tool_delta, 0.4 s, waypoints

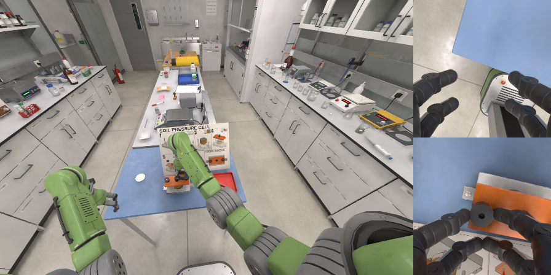R -116 668 420, 0 100 0, -93 0 -36, 23, tips 18 -20 146, 18 19 147, -18 6 143, -18 -6 143. L -448 655 230, 1 100 0, 90 0 44, 56, tips 18 37 147, 18 -36 146, -18 -36 146, -18 36 146. Base. Camera 763, 0 68 73, 100 0 0

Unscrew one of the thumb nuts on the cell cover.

R507486499499500603507t500496499i500504499m500504499r500496499 L500500500500500500501t500500500i500500500m500500500r500500500 B500500500
